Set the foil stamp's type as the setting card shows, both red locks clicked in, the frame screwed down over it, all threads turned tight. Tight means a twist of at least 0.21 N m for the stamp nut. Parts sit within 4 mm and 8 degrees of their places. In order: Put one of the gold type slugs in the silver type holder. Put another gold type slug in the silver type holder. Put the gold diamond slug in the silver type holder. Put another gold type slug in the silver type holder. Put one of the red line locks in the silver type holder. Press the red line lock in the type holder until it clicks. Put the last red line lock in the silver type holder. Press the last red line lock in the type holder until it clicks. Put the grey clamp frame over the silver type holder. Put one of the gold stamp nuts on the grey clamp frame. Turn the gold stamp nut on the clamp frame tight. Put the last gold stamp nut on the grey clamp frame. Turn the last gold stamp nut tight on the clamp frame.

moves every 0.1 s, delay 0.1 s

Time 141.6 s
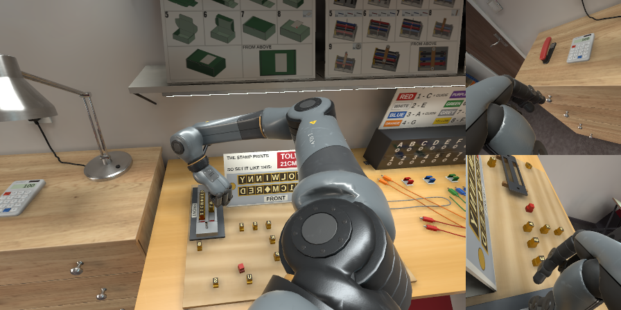C538 R487632362497600498575501434006t517530623i525563625m506543571r487540563e537552347 L361574269500600500577500436096t517513622i529394623m506393625r482393621e386576177 E449538

R541498495497541502500m500501503
R541498495498541502500r500500501
R541499494498541502500
R541500494498541503500
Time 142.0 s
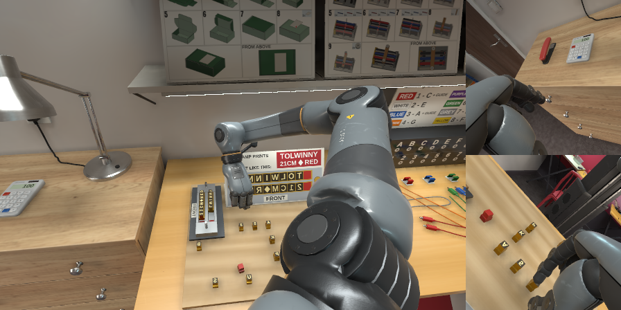C538 R505631360494600498523500403007t517530624i525563625m506544574r487540566e555544340 L361574269500600500577500436096t517513622i529394623m506393625r482393621e386576177 E449538

R541500495499541503500
R542500494499541503500
R541500494500541503500
R541500494500541503500
